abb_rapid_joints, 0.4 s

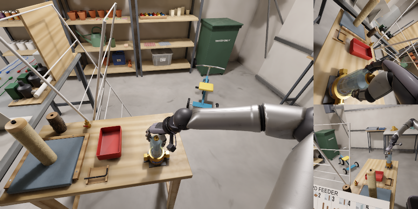R joints 130 57 38 119 -87 -30 12, 468 -120 144, 0 -1 -100, 72 69 -1, 47, tips 13 10 105, 20 70 105, 5 70 105, -9 36 47. Torso joints 731. Base. Camera 131 -25 652, 73 -21 -66, -28 -96 0
MoveAbsJ [129.9,56.8,38.4,119.1,-87.2,-30.2,12.4], vmax, fine, tool0;
g_MoveTo 47.5;
Set_thumb [12.8,9.6,104.7];
Set_index [20.1,69.9,105.1];
Set_middle [5.0,69.6,105.2];
Set_ring [-8.7,35.8,47.2];
Set_torso [730.7];
Set_base [0.0,0.0,0.0];

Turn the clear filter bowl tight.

MoveAbsJ [128.5,48.9,42.4,127.7,-121.9,-55.1,89.4], vmax, fine, tool0;
g_MoveTo 33.1;
Set_thumb [14.1,27.1,101.7];
Set_index [18.5,59.3,104.1];
Set_middle [5.3,59.7,103.2];
Set_ring [-8.7,35.1,47.4];
